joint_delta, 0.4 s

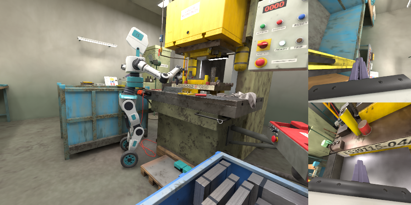R joints 56 32 -41 92 -102 74 31, 583 -62 883, 31 66 -68, 28 -75 -60, 0. L joints 75 117 -85 82 32 -101 19, -21 866 971, -72 59 -37, -35 16 92, 2. Torso joints 373. Base. Camera -150 -1609 890, 27 95 -16, 96 -26 4

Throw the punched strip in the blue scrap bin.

L532532424408520488573498 B500500500
